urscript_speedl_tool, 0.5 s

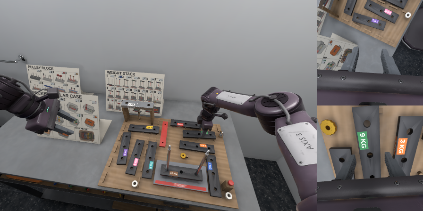R 262 686 486, -1 100 -1, -6 -1 -100, 58. L -322 402 307, 30 92 23, 22 17 -96, 45. Base. Camera 760, 0 70 71, 100 0 0

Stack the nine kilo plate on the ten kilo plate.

speedl(in_tool([0.002, 0.001, 0.036, 0.02, 0.02, 0.00]), a=5) # right
rq_move(121) # right
speedl(in_tool([0.000, 0.000, 0.000, 0.00, 0.00, 0.00]), a=5) # left
rq_move(152) # left
set_base([0.000, 0.000, 0.000])
